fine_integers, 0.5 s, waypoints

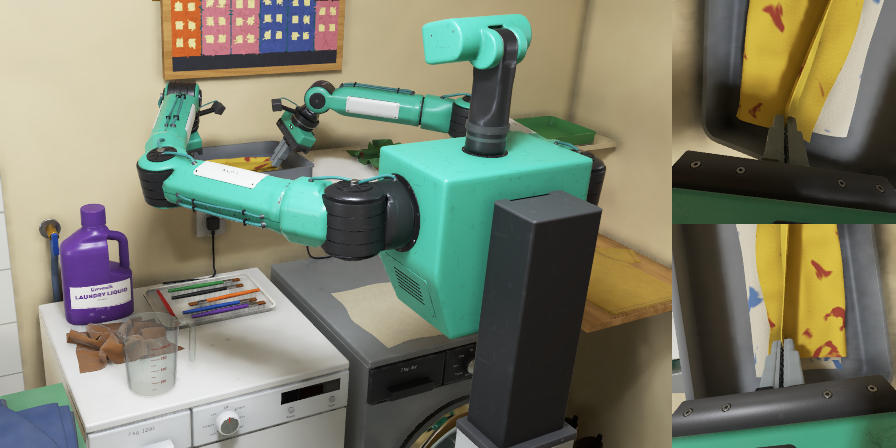R 790 62 358, 34 40 -85, 93 1 38, 2. L 829 281 360, 37 -18 -91, -92 1 -38, 2. Base. Camera -997 898 991, 80 -46 -38, -48 -88 5
78987,6167,35779,-20216,-22172,-8580,185,82858,28103,36016,-20200,21231,-5912,191,0,0,0

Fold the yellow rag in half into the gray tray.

78977,6153,35780,-20223,-22169,-8552,0,82979,28119,35955,-20135,21195,-5900,0,-1,-6,1
